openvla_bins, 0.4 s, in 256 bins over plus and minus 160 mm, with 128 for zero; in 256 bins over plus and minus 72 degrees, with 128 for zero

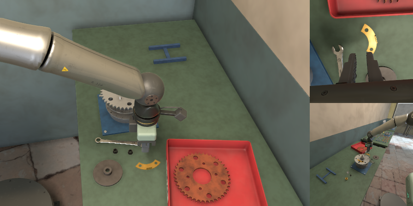R -27 120 848, -5 68 73, 4 73 -68, 17. Camera 777, 4 -69 -73

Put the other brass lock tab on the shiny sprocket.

137 163 131 128 117 116 39
